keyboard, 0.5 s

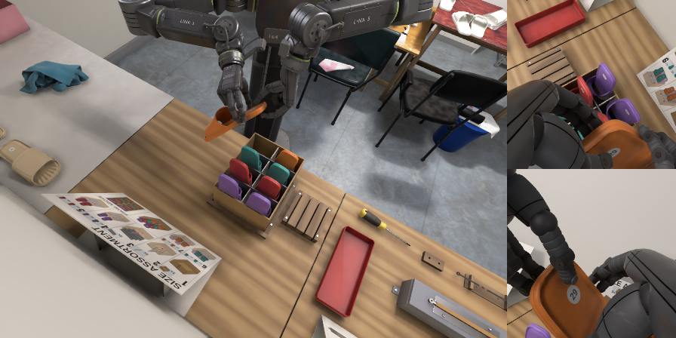R 35 499 462, 41 77 -49, -31 -38 -87, 65, tips 13 2 105, 20 79 105, 5 80 105, -8 36 47, -18 35 43. L 72 472 458, -73 68 -2, -60 -63 50, 22, tips 13 -22 104, 20 -56 105, 5 -57 105, -8 -34 55, -18 -33 50. Base. Camera 1690, 9 86 51, 99 -11 0

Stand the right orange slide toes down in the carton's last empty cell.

R> d1 x15 L> a1 f1 x14 thumb 0 -6 0 index 0 7 0 middle 0 7 0
